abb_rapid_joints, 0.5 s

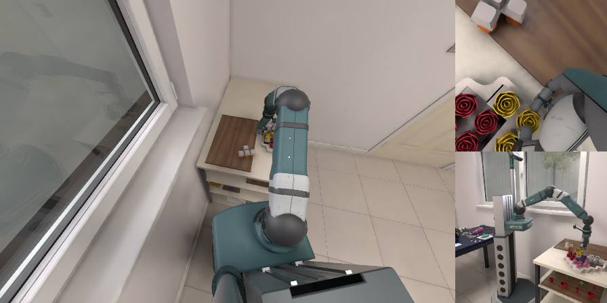R joints 16 57 74 49 -85, 608 -191 64, -22 -56 -80, 29 74 -60, 14, tips 18 26 107, 18 65 108, 7 45 63. Torso joints 665. Base. Camera 11 162 805, 56 -8 -83, -15 -99 0
MoveAbsJ [16.0,56.9,73.8,49.3,-84.7], vmax, fine, tool0;
g_MoveTo 13.6;
Set_thumb [17.6,26.3,107.2];
Set_index [18.1,64.9,108.2];
Set_middle [6.5,44.8,62.8];
Set_torso [664.7];
Set_base [0.0,0.0,0.0];

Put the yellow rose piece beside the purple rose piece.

MoveAbsJ [16.0,59.4,73.2,47.4,-84.8], vmax, fine, tool0;
g_MoveTo 0.0;
Set_thumb [17.5,33.3,103.8];
Set_index [19.5,55.6,103.8];
Set_middle [6.6,44.9,62.8];
Set_base [0.1,0.0,0.0];
